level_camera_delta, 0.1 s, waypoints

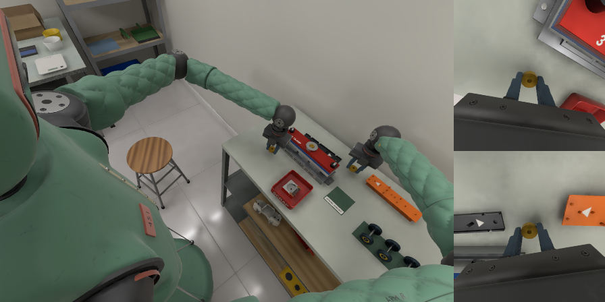R 586 746 469, 0 100 0, 75 0 -66, 31. L 236 747 564, 0 100 0, 77 0 -64, 29. Base. Camera 788, 3 81 59, 100 -3 0

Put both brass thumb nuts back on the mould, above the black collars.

R410390480501477500487 L570390550500383500489 B500500500
